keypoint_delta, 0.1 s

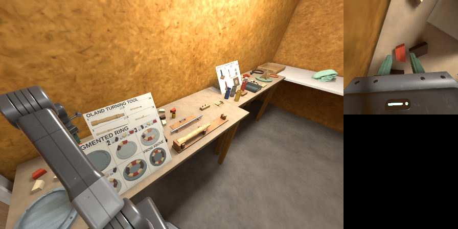R -602 621 553, 0 100 0, 93 0 -37, 44. Base. Camera 689, 0 60 80, 100 0 0

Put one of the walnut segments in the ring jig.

R500500499502500501501500499 B500500500
